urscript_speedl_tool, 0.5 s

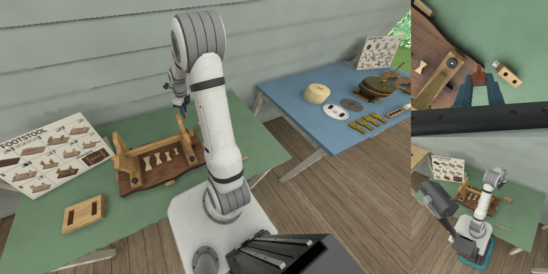R -128 569 596, 0 100 1, 37 -1 93, 21. Base. Camera 777, 0 81 59, 100 0 0

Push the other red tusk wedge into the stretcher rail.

speedl(in_tool([0.110, -0.197, -0.108, 0.01, 0.00, 1.22]), a=5)
rq_move(255)
set_base([0.000, 0.000, 0.000])
